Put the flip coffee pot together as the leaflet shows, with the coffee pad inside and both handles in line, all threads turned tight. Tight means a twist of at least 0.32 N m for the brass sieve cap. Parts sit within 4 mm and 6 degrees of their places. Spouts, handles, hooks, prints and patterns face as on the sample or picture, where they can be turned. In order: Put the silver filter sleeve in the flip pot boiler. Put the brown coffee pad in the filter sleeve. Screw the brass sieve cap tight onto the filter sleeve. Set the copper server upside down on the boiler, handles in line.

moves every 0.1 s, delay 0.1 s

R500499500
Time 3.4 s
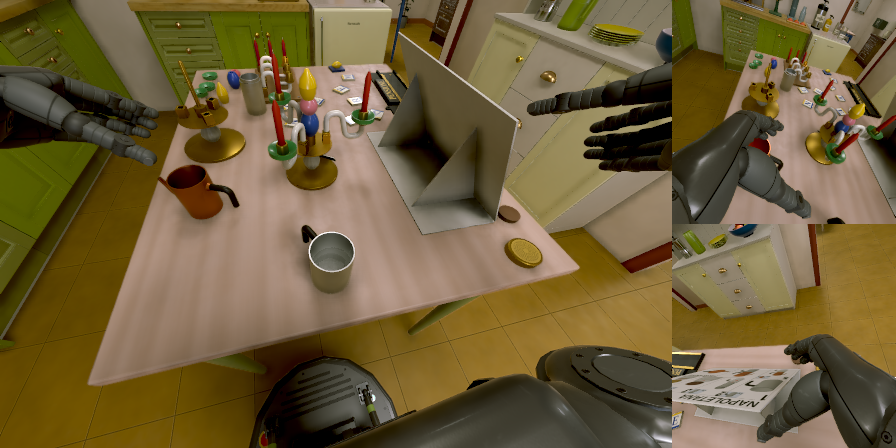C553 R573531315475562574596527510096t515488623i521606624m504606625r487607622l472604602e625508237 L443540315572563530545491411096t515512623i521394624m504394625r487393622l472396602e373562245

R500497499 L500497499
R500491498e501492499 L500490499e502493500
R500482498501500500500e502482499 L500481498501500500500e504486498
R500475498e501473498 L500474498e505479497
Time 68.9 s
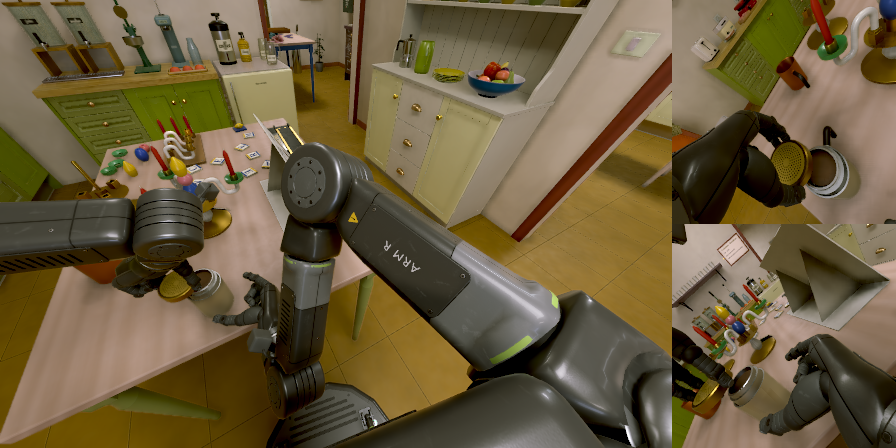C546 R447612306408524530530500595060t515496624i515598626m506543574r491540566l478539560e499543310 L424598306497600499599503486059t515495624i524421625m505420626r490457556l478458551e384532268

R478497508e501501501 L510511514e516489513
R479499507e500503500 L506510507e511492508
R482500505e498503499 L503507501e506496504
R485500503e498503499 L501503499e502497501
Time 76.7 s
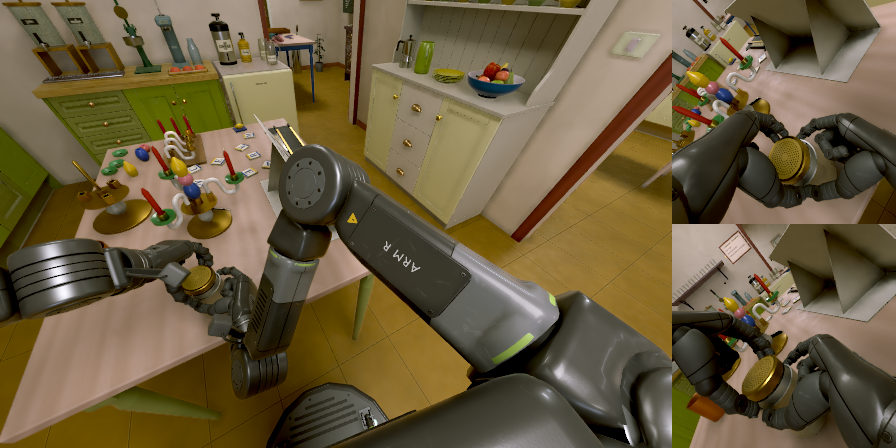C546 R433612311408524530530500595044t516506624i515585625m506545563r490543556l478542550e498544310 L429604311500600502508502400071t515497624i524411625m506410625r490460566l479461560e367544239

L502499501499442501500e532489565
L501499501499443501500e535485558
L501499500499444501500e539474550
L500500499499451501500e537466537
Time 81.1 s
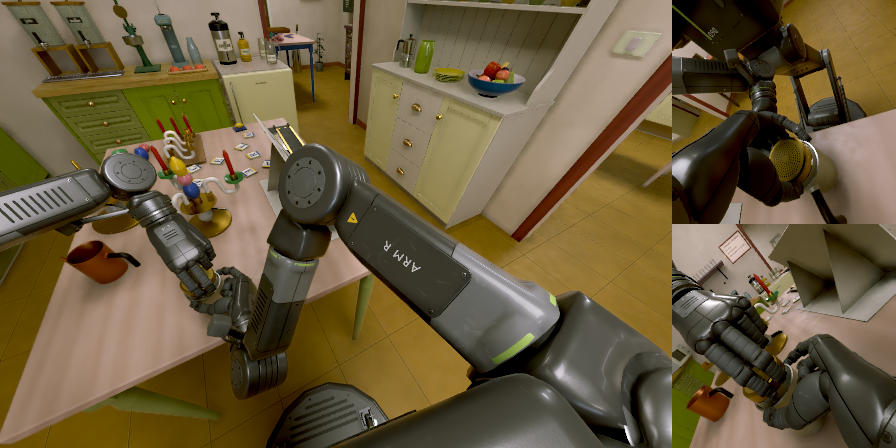C546 R433611310408524530531500595044t515506625i514585625m506545563r490543556l478542550e498544309 L429604311502600499435502576057t515490624i524417625m505417625r490457556l478459551e380546267

L501503498499552500500e524488524
L501503498499542501500e520485518
L501503498499531501500e515485512
L501503498499517501500
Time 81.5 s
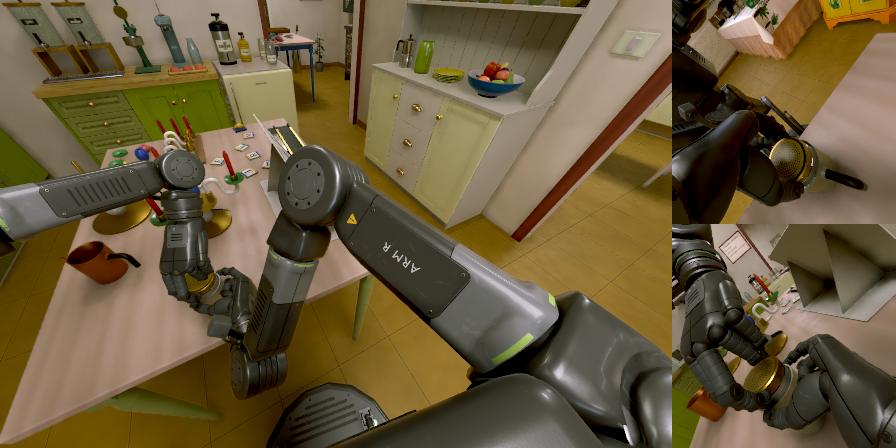C546 R432612310408524530530500595044t515506625i515585625m506545563r490543556l478542550e498544309 L428605311501600498498502600057t516490624i524417625m505417625r490457556l478459551e390541277

hold
hold
L501501498t501474496i499513499m501512498
L501500498t500492500i500504500m500504500
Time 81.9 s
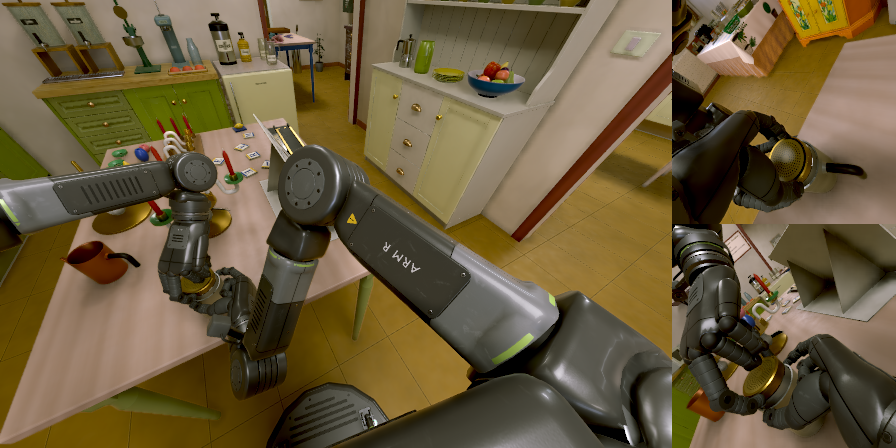C546 R432612310408524530530500595044t515506625i515585625m506545563r490543556l478542550e498544309 L428604311500600498513502599057t516490624i524417625m505417625r490457556l478459551e392539278

L501499498t500501500i500499500m500499500
L501498499499498500500t500501500i500498500m500499500
L501497499500490500500t500501500i500497500m500498500
L501498500500479500500t500501500i500497500m500497500
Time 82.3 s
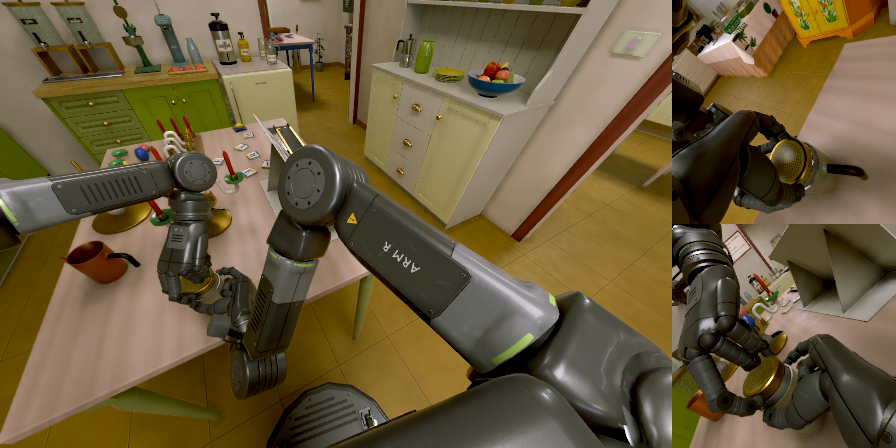C546 R432612310408524530530500595044t515506625i515585625m506545563r490543556l478542550e498544309 L428604311500600497512503599062t515493624i524416625m505416625r490457556l478459551e392539278

L501498500500465501500t501505500i500494500m500494500r500501502l500501501e487502489
L501499500500453501500i500496500r500502504l500501503
Re500501500 L500499500500446500500t500502500m501498500r500501503e476501474
L500499500500444499500t499499500r500501506l501501505
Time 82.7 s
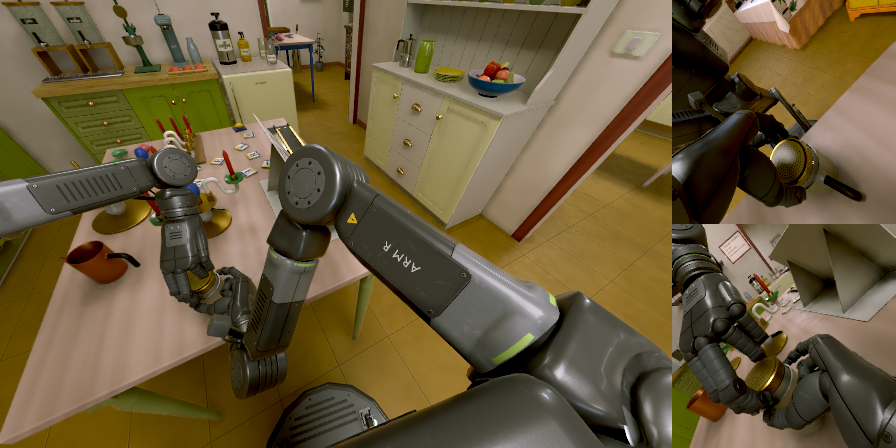C546 R432612310408524530530500595044t515506625i515585625m506545563r490543556l478542550e498544309 L428604311500600498469502595071t516497624i524410625m505411625r490458558l478460552e387540274

L501498499500443500500l501501504e471500460
L501498498500442500500l500500503
L501498499501442500500t500499500r500500502l500500502e474497452
L501500499501442500500r500500502l500500502
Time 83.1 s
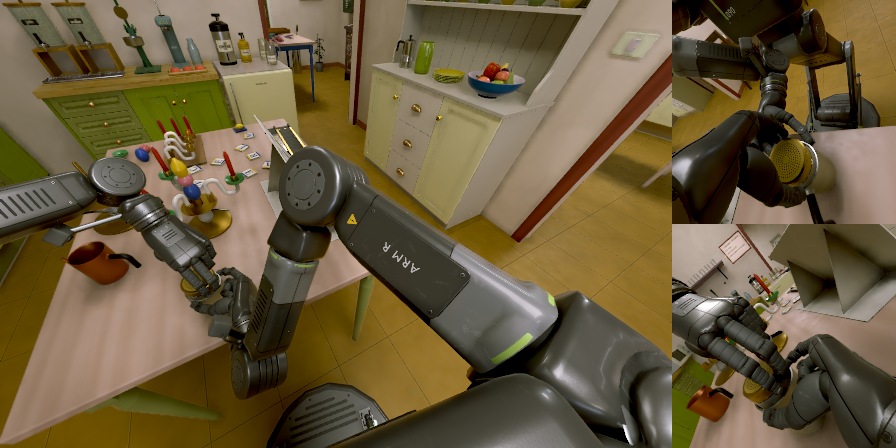C546 R433612311408524530530500595044t515506625i515585625m506545563r490543556l478542550e498545309 L428605311502600498411502545071t515497624i524410625m506411625r490459563l478461557e376541259

L502499499501443500500e481494450
L502498498501445500500r500501501
L502498498501452500500e492490465
L502498499501460499500
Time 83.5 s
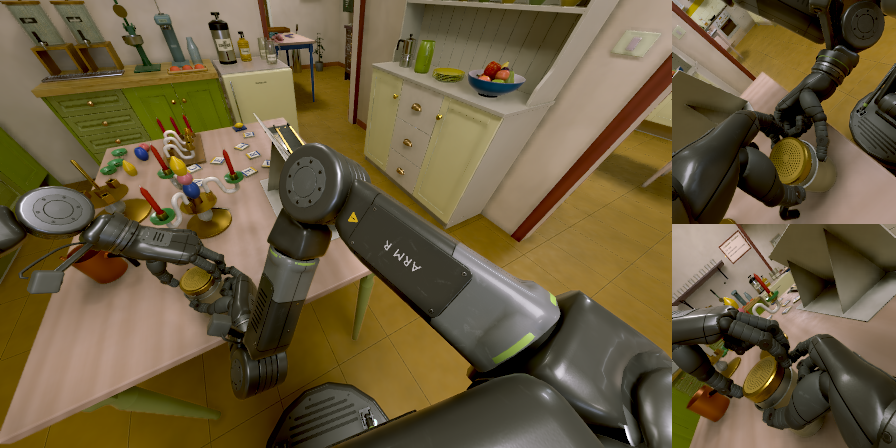C546 R433611310408524530530500595044t515506625i515585625m506545563r490543556l478542550e499544310 L428604311501600500405502469070t515496624i524410625m506411625r490459565l478461559e369538241

L502499500500465499500e500483484
L502499499500467500500e501486489
L502499499500468500500e499497491
L502499499500468500500e496510493
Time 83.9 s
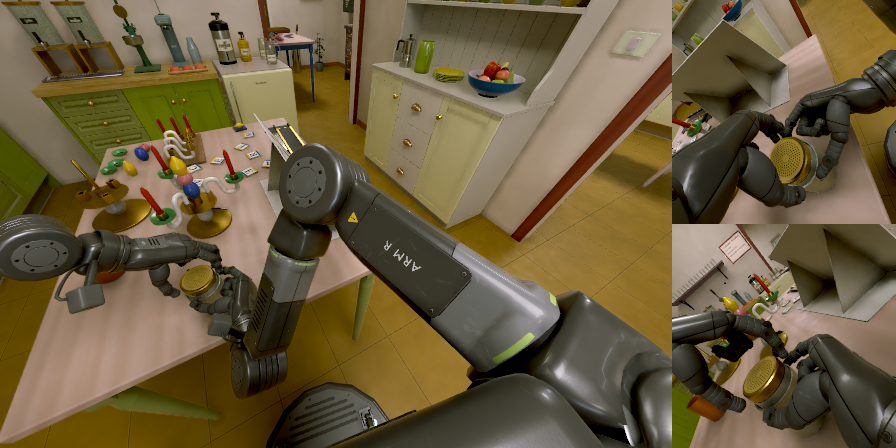C546 R433611310408524530530500595044t515506625i515585625m506545563r490543556l478542550e499544310 L428604311501600502433502426070t515496624i524410625m506411625r490460566l478461559e368532233

L501500499500468500500e496517498
L502499500500463500500e497520506
L501499501500458500500e500516516
L502498501500452500500
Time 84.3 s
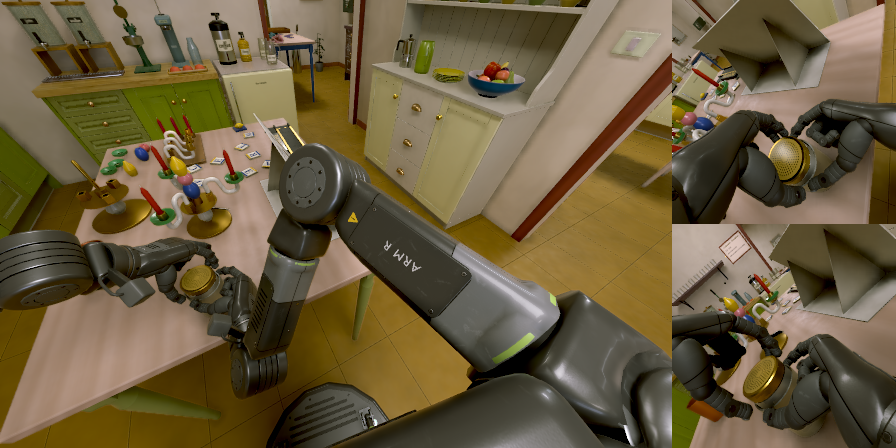C546 R433611311408524530530500595044t515506625i515585625m506545563r490543556l478542550e499544310 L428604311501600502472502404070t515496624i524410625m506411625r490460566l478461559e367538233

L502498501501447500500
L502498501501444501500
L502499501500442501500e529492563
L502499501499442501500
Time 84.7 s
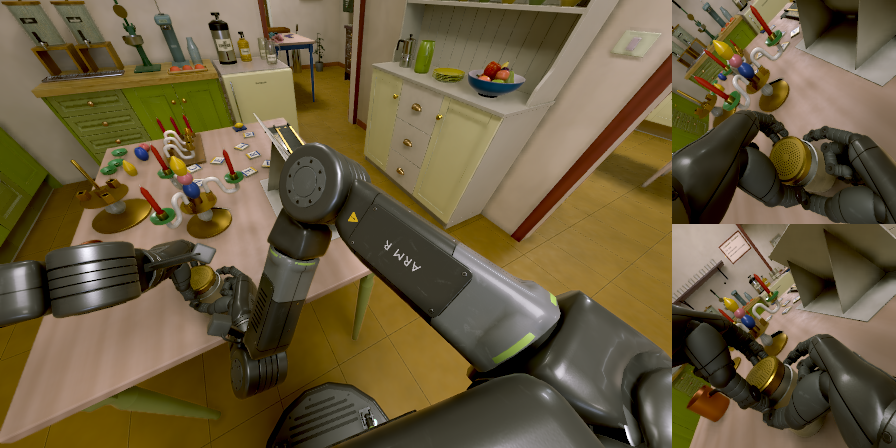C546 R433611310408524530530500595044t515506625i515585625m506545563r490543556l478542550e499544310 L429603311500600503541503409070t515496624i524410625m506411625r490460566l478461559e371539249

L501499501499444501500e536492552
L500500499499449501500e536479540
L500499499499460501500e530471526
L500498499500472500500e523475515
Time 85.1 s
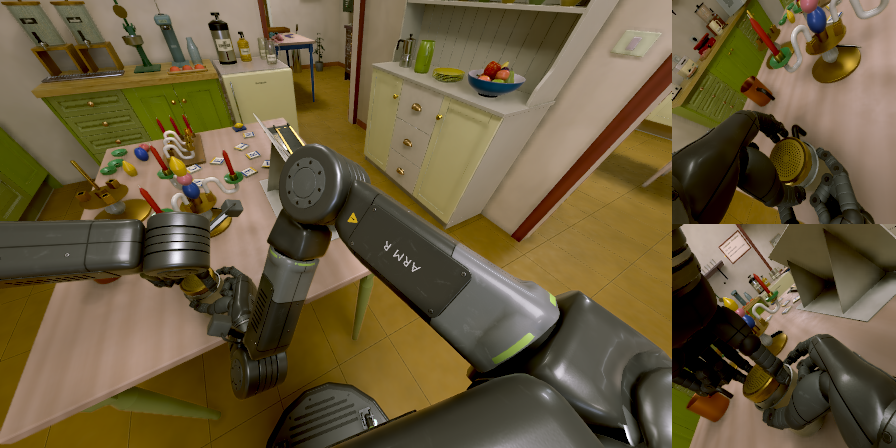C546 R433611310408524530530500595044t515506625i515585625m506545563r490543556l478542550e498544309 L428604311498600501592502462070t515496624i524410625m506411625r490460566l478461559e385534270

R501499499 L500498499500485500500
hold
L501499499
hold
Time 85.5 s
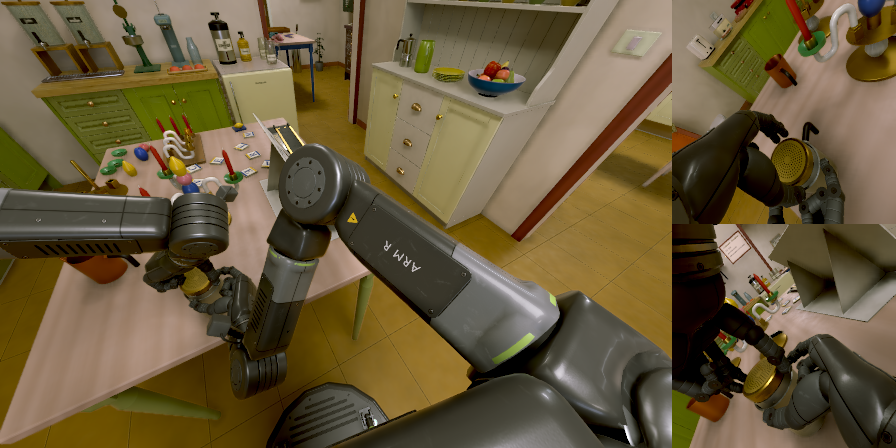C546 R432611310408524530531500595044t515506625i515585625m506545563r490543556l478542550e498544309 L428603311498600501599503487070t515496624i524410625m506411625r490460566l478461559e391528273

hold
hold
L501499500500502500500t500496500i500504500m500505500
L501499500500503500500t500495500i500505500
L501499499500504500500t500495500i500505500m500505500
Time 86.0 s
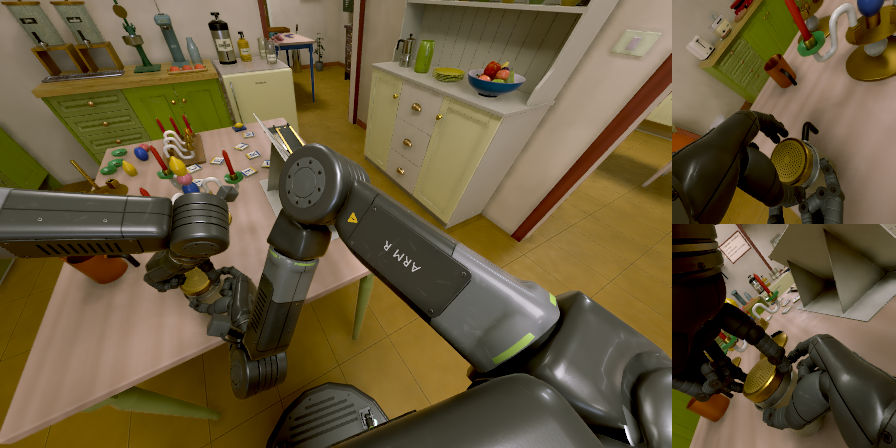C546 R432611310408524530530500595044t515506625i515585625m506545563r490543556l478542550e498544309 L428603311498600501599502486068t515495624i524411625m506412625r490460566l478461559e391528274

L501499499500504500500t500501500i500505500m500505500
L501499499500504500500t500501500i500505500m500501500
L501499499500505500500i500505500m500499500
L502501499500512500500t500491500i499502500m500503500
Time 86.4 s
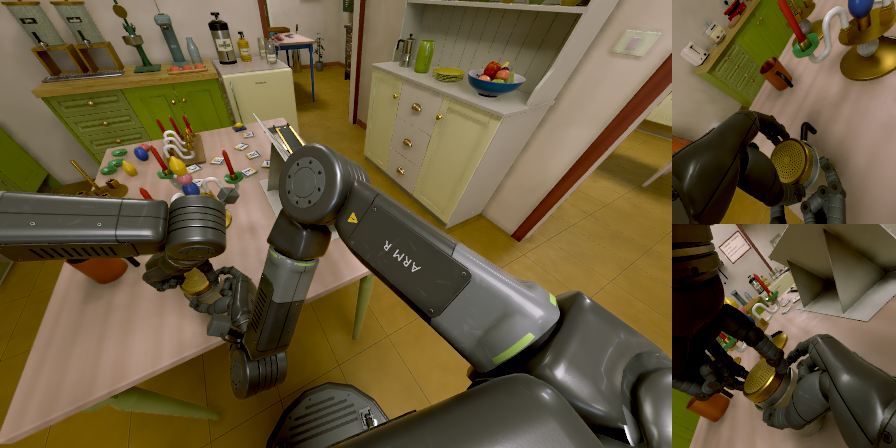C546 R433611310408524530531500595044t515506625i515585625m506545563r490543556l478542550e498544309 L428604311498600501598502481062t516494624i524417625m506417625r490460566l478461559e390528273

L502503499500521501500t500477498i499508499m500510498r500499498l501500498
L501503500500533500500t501466494i498515498m500516496r500500497e484498480
L501503500500543500500t502465493i499517498m500517496l501500497
L501503499500551500500t502464492i499519497m500518496r500500497e470501458
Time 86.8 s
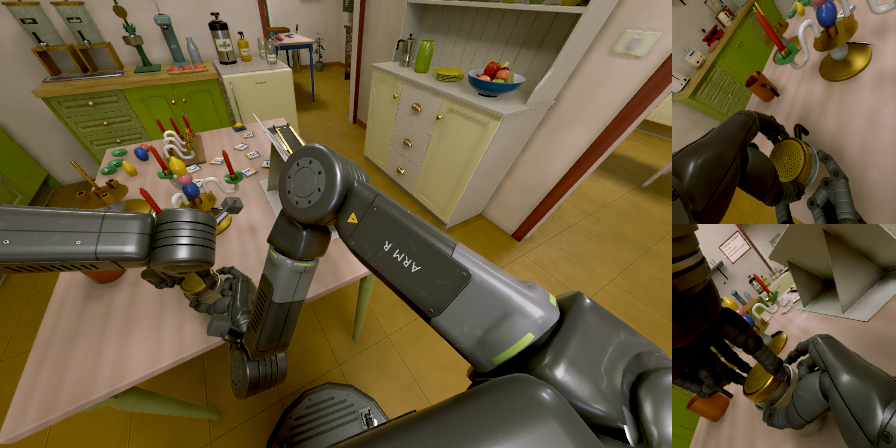C546 R432611310408524530531500595044t515506625i515585625m506545563r490543556l478542550e498544309 L428604311498600501589503455058t515491624i524418625m506418625r490460564l479461558e386528269

L501503499500554500500r500500497l500500498
L501503499500555500500t502464493r500500497l500500498
L501503499500555500500r500500497l500499498e473513444
L502503499500551500500
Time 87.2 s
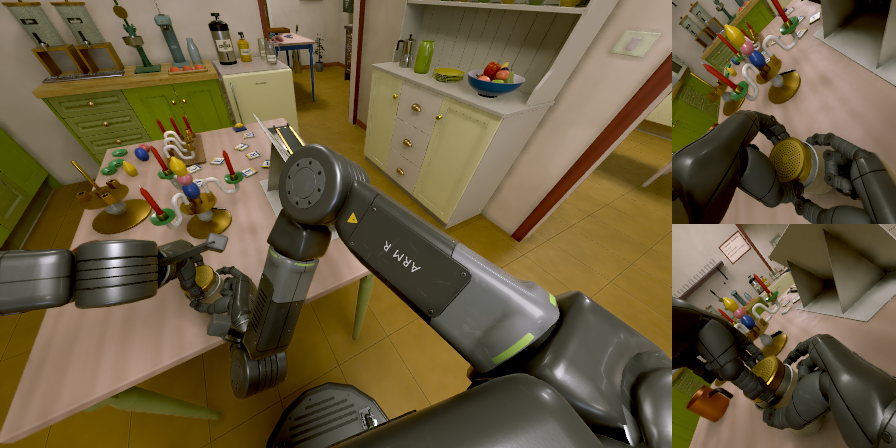C546 R432612311408524530531500595044t515506625i515585625m506545563r490543556l478542550e498544310 L428605312499600502538502408057t515491624i525418625m507418625r491460560l479460555e374530250

L502503499500547500500m499518496r499499498l500499498e489500464
L502503499500541500500
L501503499500536500500
L501503499500532499500t504464493r500499499l500499498
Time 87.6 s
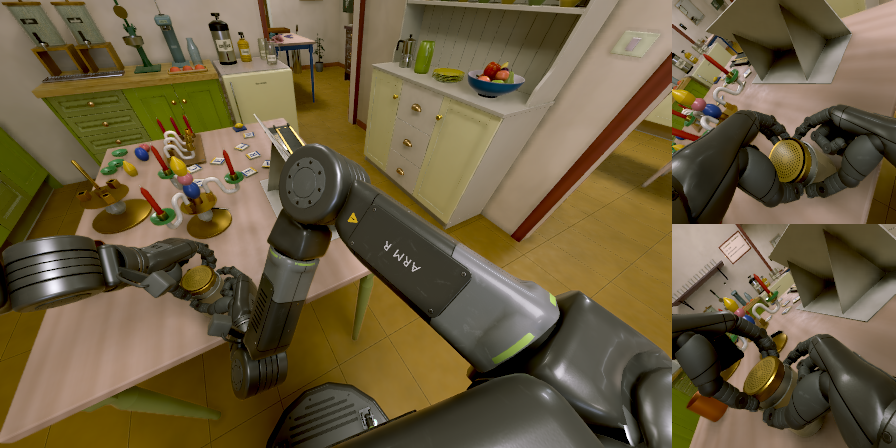C546 R433611311408524530531500595044t515506625i515585625m506545563r490543556l478542550e498544310 L429604312500600502474502403057t514491624i524419625m506418625r490459558l478459553e369530236

L500503500500530499500e496509495
L500503500500530500500e494523499
L501503499499532500500r500499499e493531502
L501503499499533500500e495532507
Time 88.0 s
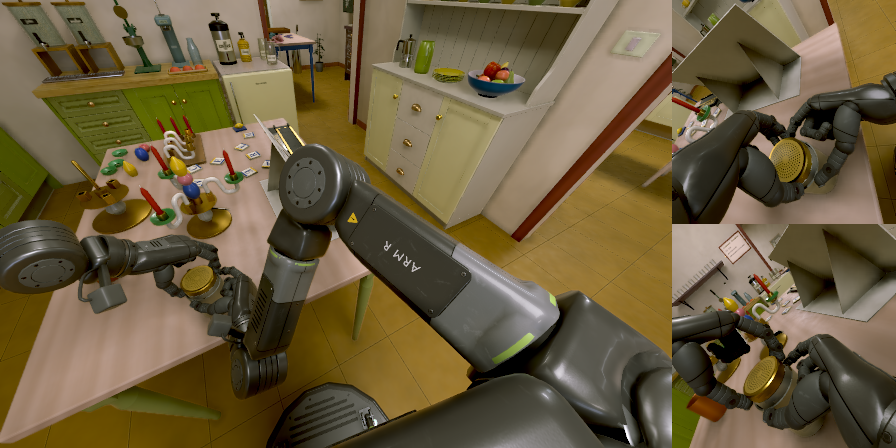C546 R433612311408524530531500595044t515506625i515585625m506545563r490543556l478542550e498544310 L428605312501600502437502423057t516491624i524419625m506418625r490459557l478458551e368532234

L501503499500532499500
L501503499500528499500
L502503499500518499500
hold
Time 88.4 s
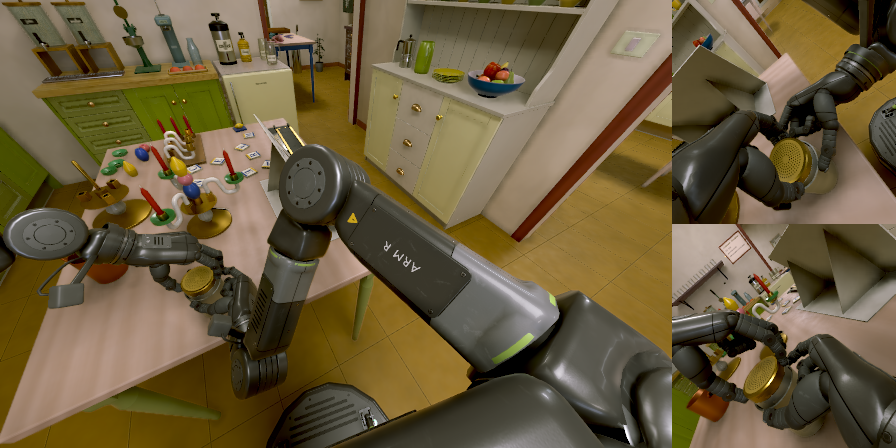C546 R433612311408524530531500595044t515506625i515585625m506545563r490543556l478542550e498544310 L429605312502600502411503455057t516491624i524419625m506418625r490458556l478458551e367541238

L501502499499502500500
L501502499499501500500
hold
hold
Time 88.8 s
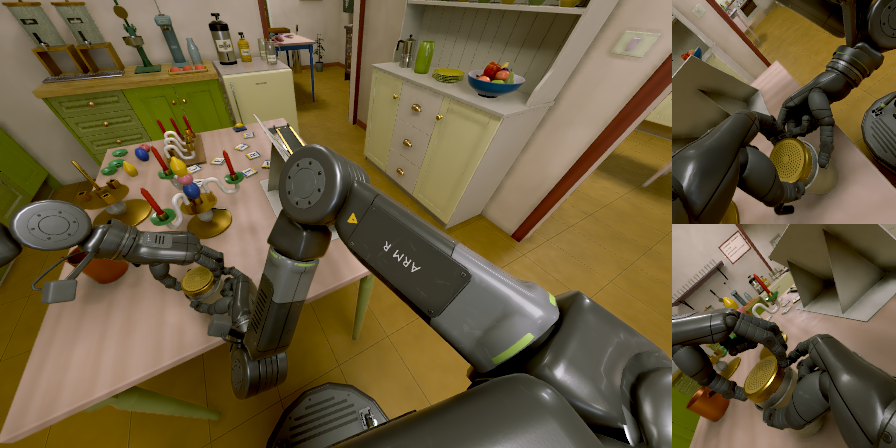C546 R433612311408524530531500595044t515506625i515585625m506545563r490543556l478542550e498544310 L429605312502600501408503462057t517491624i524419625m506419625r490458556l478458551e367542239

Rt501513499i501487499
R501498500t500502500i500498500
Rt500499500i500501500
R501497500t500499500i500501500
R501497500500500501500t500499500i500502500 Lt500463492r500499499
R501496500500500502500t500498500i500502500
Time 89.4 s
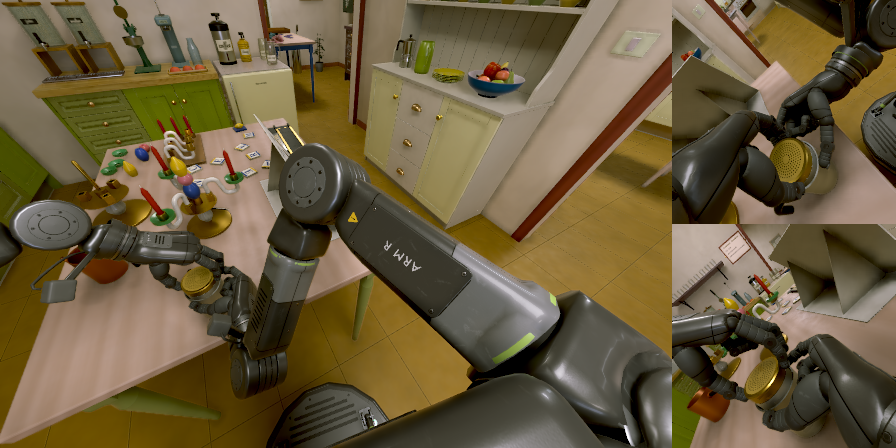C546 R433611311408524530531500595047t514503624i514587625m506545563r490543556l478542550e498544310 L429605312502600501408503462057t517491624i524419625m506419625r490458556l478458551e367542239

R501497500500500502500t501495500i501506500m500499503r500498502l500499502
R501497501500500502500t501496500m500498507r500499504l500499503
Rt501499500m500498507r500498507l501498506 L501503499
R501498501500501501500m500500506l501499503
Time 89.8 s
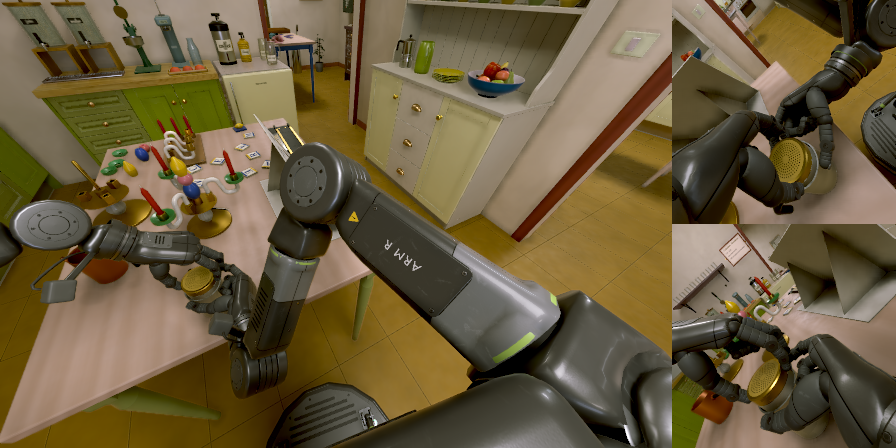C546 R433610311407522530531501595054t515499624i515592625m506543568r490542559l478541553e499544310 L429605312502600501407503462057t515491624i524419625m506418625r490457556l478458551e367542239

Rm500500505r500500504
Rr500500502l500500502
Rm500500502r500500502
Rr500500502
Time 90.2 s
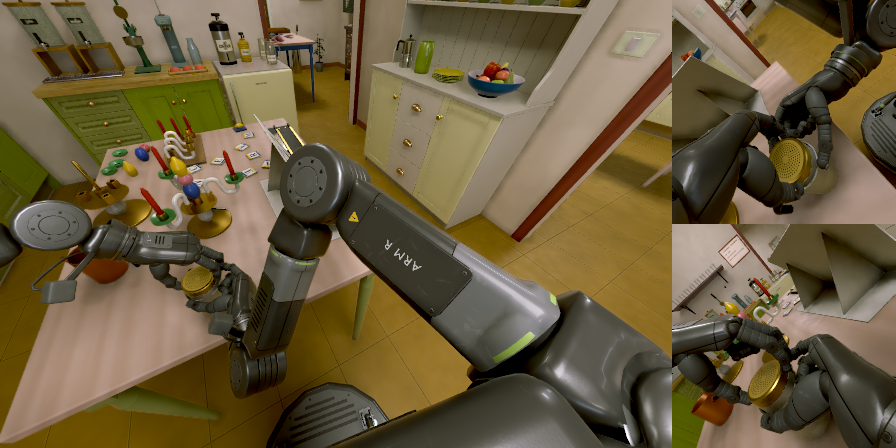C546 R433610311407521531532501595053t515500625i515593625m506543574r490541564l478540557e499544310 L429605312502600501407503462057t515491624i524419625m506418625r490457556l478458551e367542239

Rr500500502l500500502
R501498499r500499501 L501502499e499506499
Le499508499
R501498500e499500500 Le498509499
Rl501499501e500501501 L501501499e499508499
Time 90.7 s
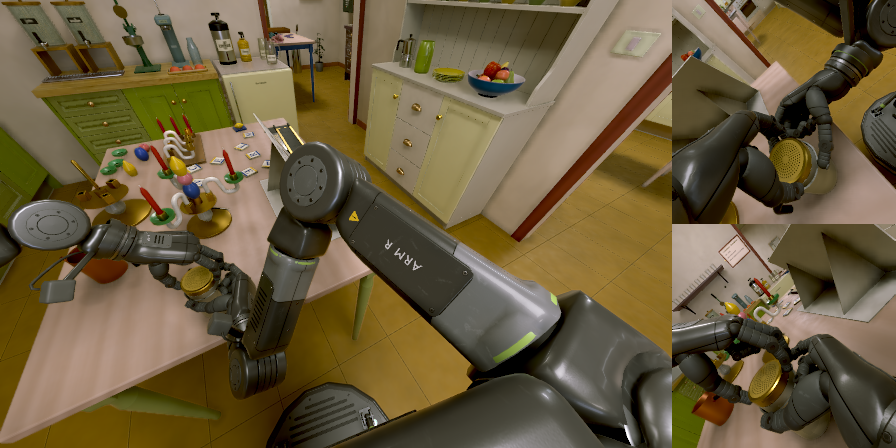C546 R433609311407521531531501595053t515500625i515593625m506543574r490540566l478540559e499543310 L429604312502600501408503462057t515491624i524419625m506418625r490457556l478458551e367543239

Re501503503 Le498511499
Re503504504 Le498514497
R501498500e503505505 Le498515498
Re504506505 Le498517498
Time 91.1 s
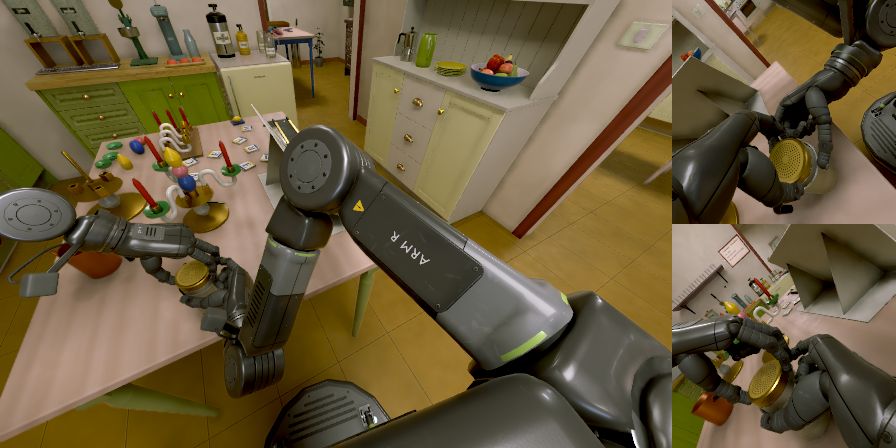C547 R433604309407522531532501595053t515500625i515593625m506543574r490540566l479539560e500539309 L429599310502600501407503462057t515491624i524419625m506418625r490457556l478458551e367541237

Re504507505 Le498518498
Re504506505 Le498517499
Re503507505 Le498516499
Re504508506 Lt503464493i498518498e498517500
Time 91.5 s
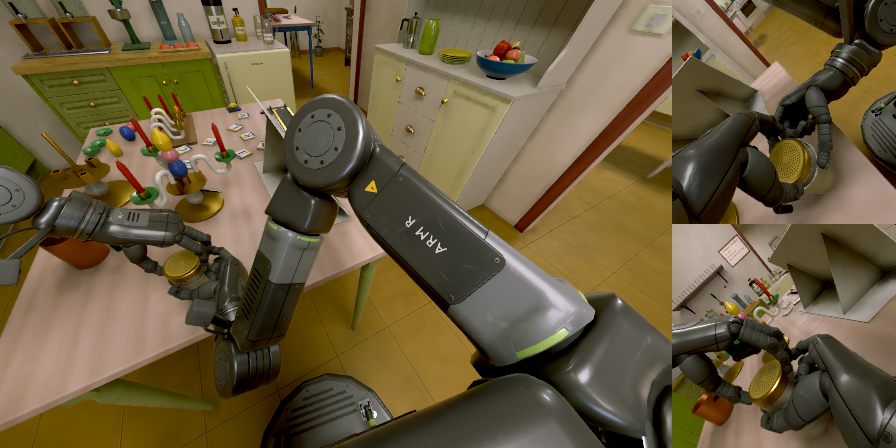C548 R434595306407522531532501595053t515500625i515593625m506543574r490540566l479539560e502533309 L430590307502600501407503462057t515491624i524419625m506418625r490457556l478458551e367539234

Re504509506 Le498518500
R501499500e504510507 L501502499e498520501
R501500500e504510506 Le498518502
Re503508505 Le498514501
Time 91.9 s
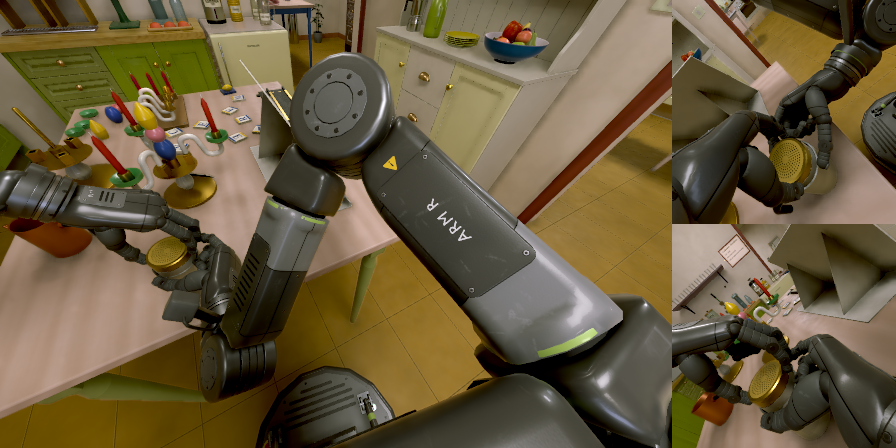C551 R435585302407522531532501595053t515500625i515593625m506543574r490540566l479539560e506526307 L431580302502600502407503462057t515491624i524419625m506418625r490457556l478458551e368535230

Re501504503 L501503500e499509501
hold
hold
hold
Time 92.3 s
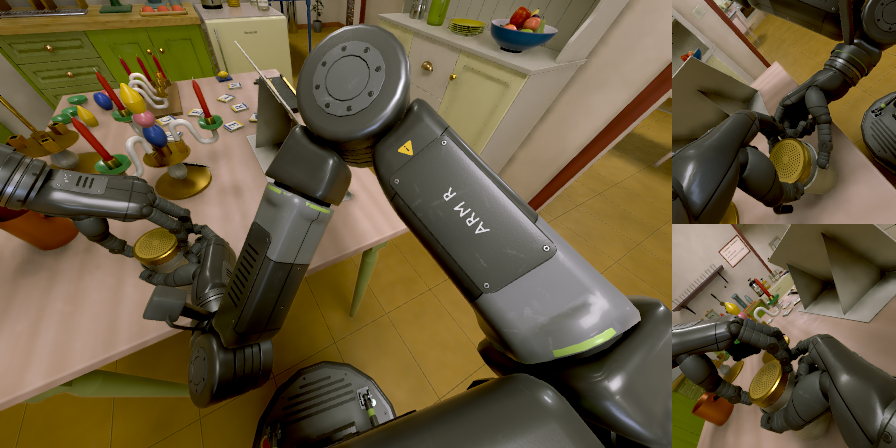C552 R436580299407521531532501595053t515500625i515593625m506543574r490540566l479539560e507524306 L432576300502600501407503462057t515491624i524419625m506418625r490457556l478458551e368535228

hold
R500501500501499503500e499508503
R500501500502499506500e498513503
R500501500503499508500e497517504
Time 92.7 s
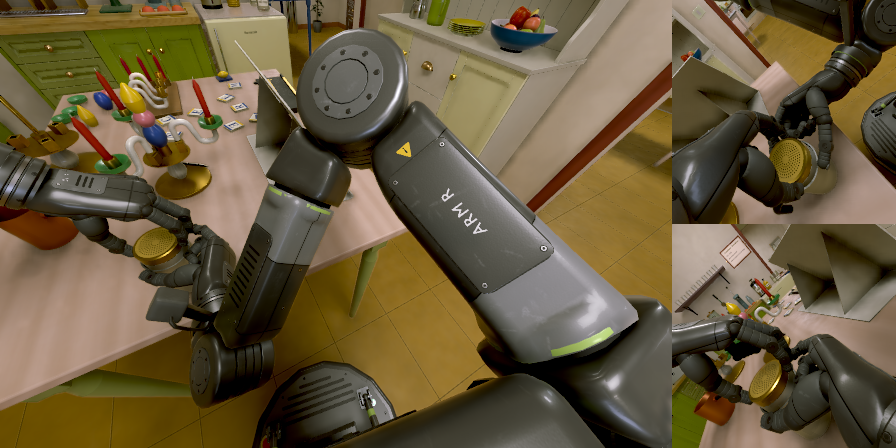C552 R436580299407519530531501595053t515500625i515593625m506543574r490540566l479539560e507524306 L432575300502600502407503462057t515491624i524419625m506418625r490457556l478458551e368534228

R499500499503499508500e497516504
L501503499e500502500
Le500500499
Rm500500501
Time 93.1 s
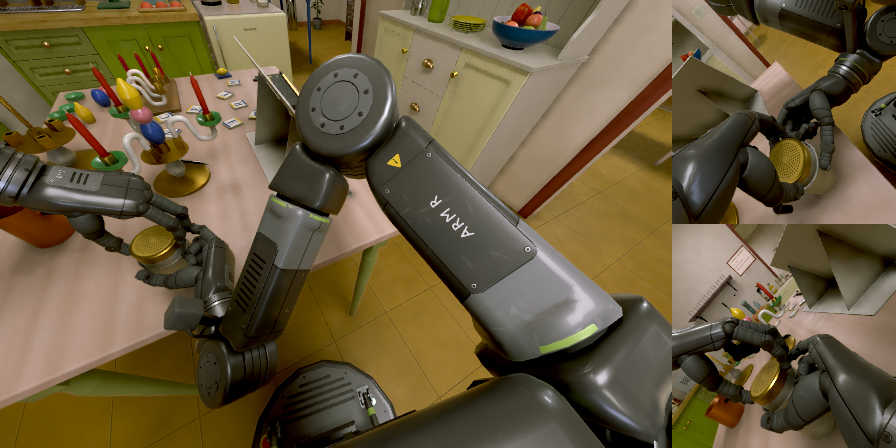C552 R435580299405510530530500595053t515500625i515593625m506543574r490540566l479539560e507529307 L432575300502600501407503462057t515491624i524419625m506418625r490457556l478458551e368534228

hold
hold
R500498500t500504500i500494500
R500497501e502502502
Rt500504500i500494500e502502502
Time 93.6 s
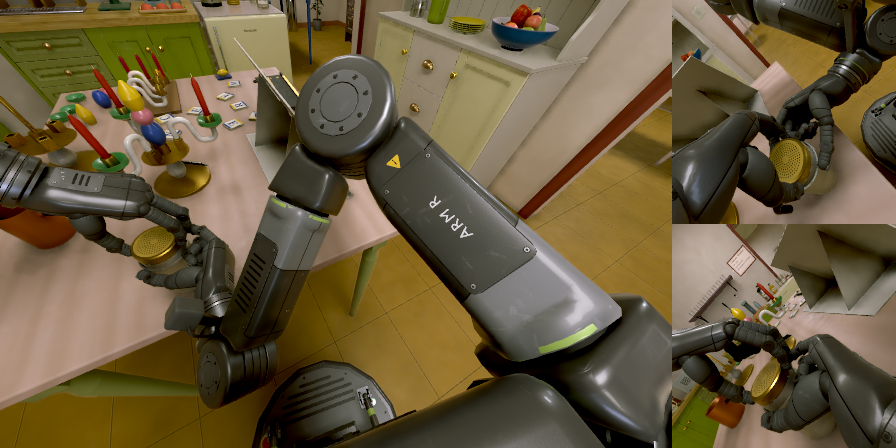C552 R435580299405511530530500595049t515502625i515589625m506543574r490540566l479539560e506529307 L432575300502600501407503462057t515491624i524419625m506418625r490457556l478458551e368534228

Rt500504500i500494500
Rt500504500i500495500
Rt500504500i500495500
Rt500504500i500499500 L501503499499501500500
Rt499500500i500498500 L501503499499504500500t504463492i498518497
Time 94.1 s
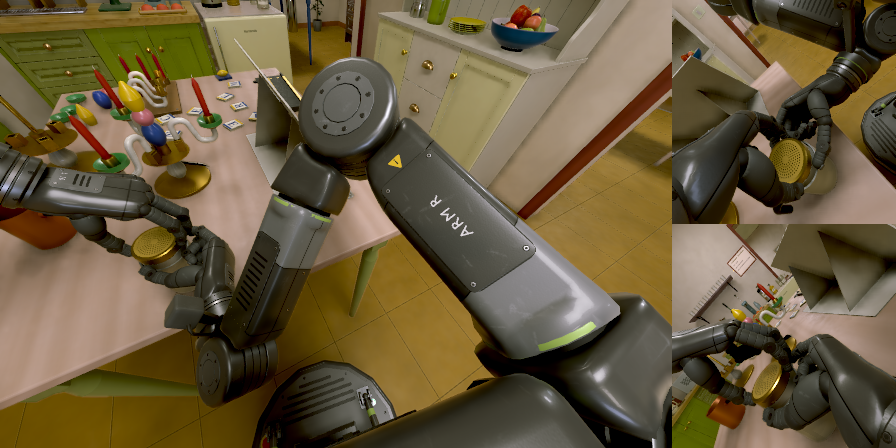C552 R435580299405510530530500595041t515507625i515583625m506543574r490540566l479539560e507530308 L432575300502600501407503462057t515491624i524419625m506418625r490457556l478458551e368534228

Rt500514500i501485499m500500499r500500499l500500499 L501503499500512500500
Rt502528497i503471495m500500497r500500497l500500497 L501503499500522500500
Rt503539492i504463490l501500497 L502503499499535500500
Ri504465490m500500497r500500497 L502503499499543500500t500463492e510500537
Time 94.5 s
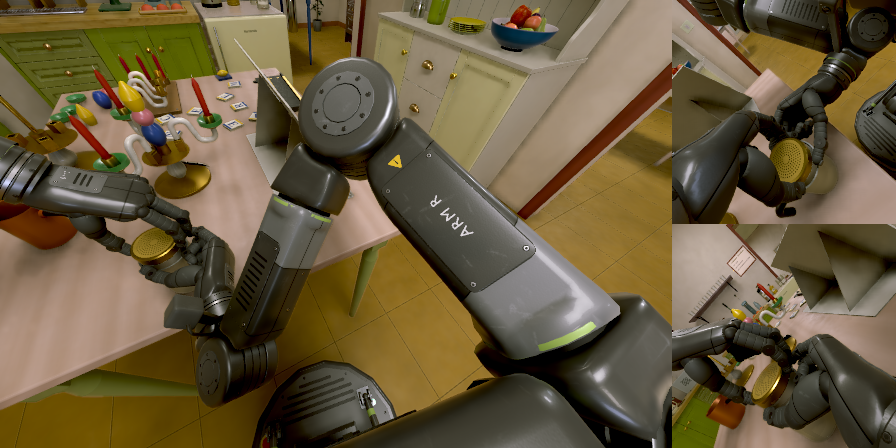C552 R435580299405510530530500595039t515508625i515580625m506543573r490540565l479539559e507530308 L432575300502600502403503477057t518491624i523418625m505419625r490457556l478458551e369534231

Rt503540491i504464490m500500497r500500497l501501497 L502503499499541500500
Rm500500497 L502503498499532500500t496463492
Rm500500497r500500497l500500498 L501503498499519500500
Rm500500497r500501497l500500498 L501503497499509500500t491463492m502514497
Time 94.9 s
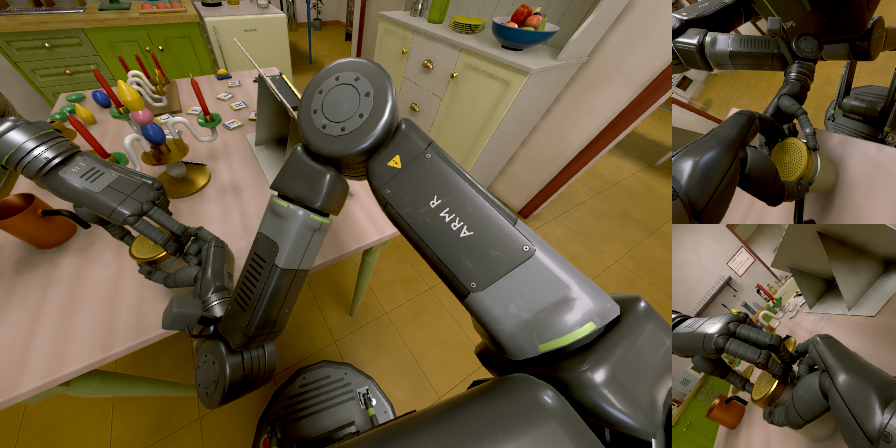C552 R435579299405510531531500595038t516508625i515579625m506543569r490540561l479540555e507530308 L432575300503600500404502526057t523491624i522418625m504420625r490457556l478458551e373534243

Lt488463492
Rt502540491i504466490m500500497r500501498l500501498
Lt486463492
Rt501521498i503482497m500500499 Lt494481498i501510499m501507498
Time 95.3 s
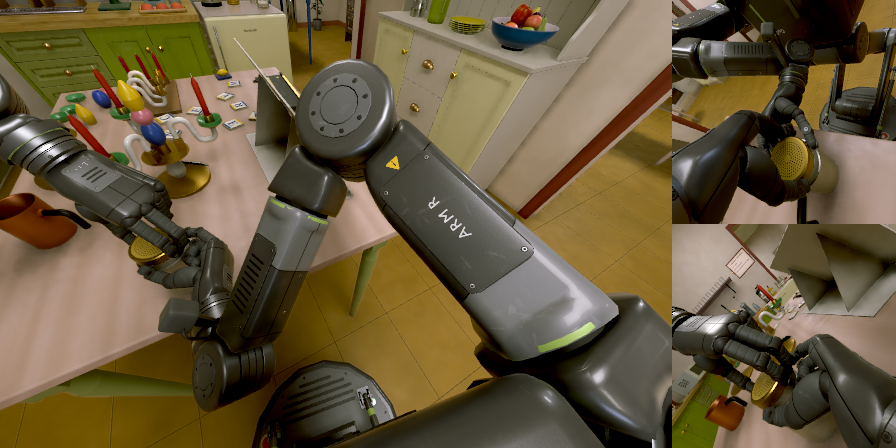C552 R435579299406510532532500595038t516507625i514578625m506543565r490541558l479540553e506530307 L432575300503600500405503532057t524491624i522418625m505421625r490457556l478458551e373534245

R502500500t500501500i501500500m500500502r500500501l500499501 L501502498t501500500i500501500m500501500
Rt501500500i501502500 L501501498t501501500i500499500m500499500
R503499499t500499500i500502500 Lt500501500i500499500m500498500
Ri500502500 Lt499501500i500498500m500498500
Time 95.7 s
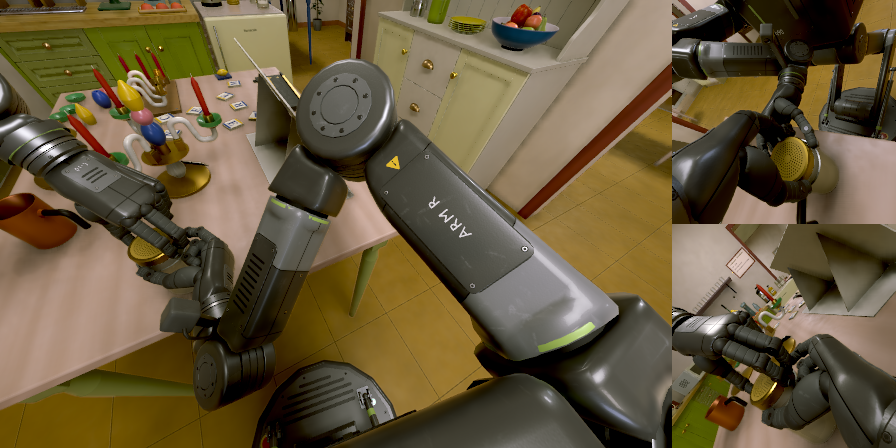C552 R435579299406510531531500595042t516504625i515579625m506543566r490541558l478540553e507530308 L432575299502600499405503533060t525494624i522417625m504420625r490457556l478458551e373534245

R503499499t500499500i500503500 L502498499t500502500i500497500m500498500
R506498498t500494500i500510501m500500503r500500502l501500502 L502494499t496507500i501492500m501491500r500501504l500501503
R512497496t499490500i500515501m500500505r500499504l501500503 L502489499t493510500i501487500m501486500r500501503
R522499493i500513500m500500506r500499504l500499503 L498482499500499500500t493511500i501487500m501485500r500502506l501502506e500492497
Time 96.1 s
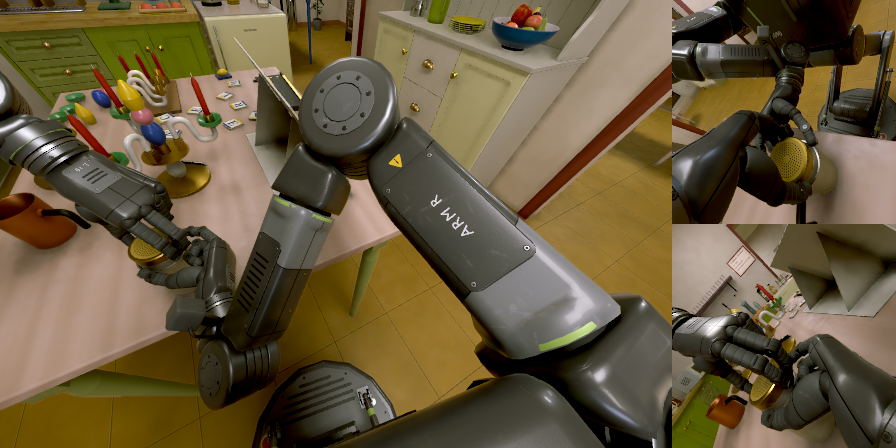C552 R436579298405511530530500595047t516502625i515585625m506543567r490541559l479539554e507530308 L432575299503600499406503534068t524497624i522412625m504415625r490457556l478458551e374534245

R533503489t499498499m500500505r500500504l500500502 L492472500500495500500t495506500i501493500m501491500r500501504l500501503e500489493
R533495494498500495500r499501503l500500502 L478472501500488499500t497502500l500500503e495493482
R523477506496500486500r500500502e541483520 L460483503500478498500t498500500r500500502l500500502e489504471
R513457519494500478500r500500502l500500502e565468523 L446493504500472497500r500500502e486509463
